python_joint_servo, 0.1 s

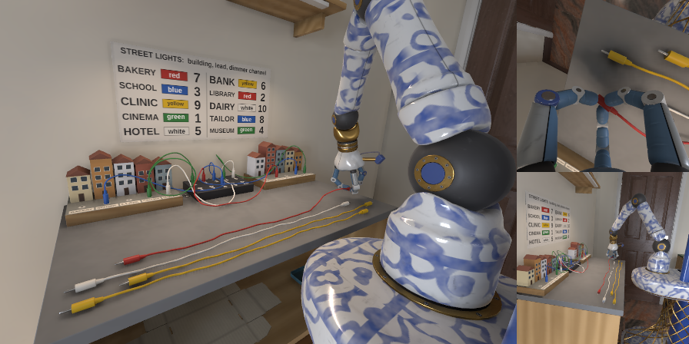R joints 11 27 -26 116 -7 32 -110, 394 -296 35, -4 -30 -95, 14 94 -30, 11, tips 0 -16 131, 11 5 131, -11 6 131. Torso joints 492. Base. Camera -41 406 279, 79 -57 -25, -57 -82 4
arm.servo_j([0.191, 0.479, -0.460, 2.016, -0.124, 0.557, -1.913])
arm.gripper.move(0.011)
arm.move_thumb(0.000, -0.016, 0.131)
arm.move_index(0.011, 0.005, 0.131)
arm.move_middle(-0.011, 0.006, 0.131)
torso.move(0.492)
base.move(0.000, 0.000, 0.000)

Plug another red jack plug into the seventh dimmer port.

arm.servo_j([0.168, 0.460, -0.466, 2.022, -0.133, 0.578, -1.895])
arm.gripper.move(0.000)
arm.move_thumb(0.000, -0.004, 0.122)
arm.move_index(-0.008, -0.003, 0.115)
arm.move_middle(0.007, -0.004, 0.114)
